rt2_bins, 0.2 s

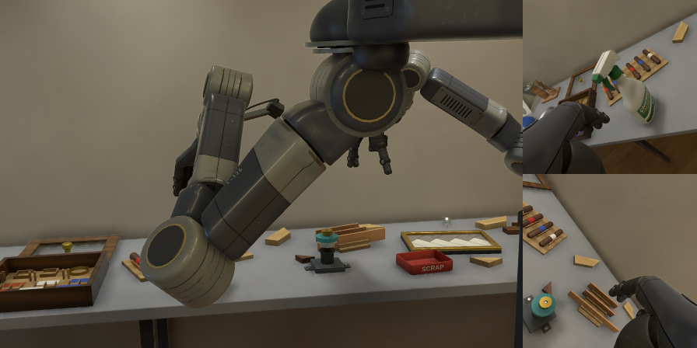R 509 -162 233, 0 0 -100, 100 0 0, 96, tips 15 -12 123, 24 105 124, 6 106 125, -10 40 66, -22 39 60. L 430 259 224, 0 0 -100, -100 0 0, 96, tips 15 12 123, 21 -106 124, 4 -106 125, -13 -107 122, -28 -104 102. Base. Camera -534 697 487, 86 -48 -20, -49 -87 -3

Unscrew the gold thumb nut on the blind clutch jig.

0 128 128 128 128 128 128 0 128 128 128 128 128 128 128 128 128 128 128 128 128 128 128 128 128 128 128 128 128 0 128 128 128 128 128 128 128 128 128 128 128 128 128 128 128 143 128 146
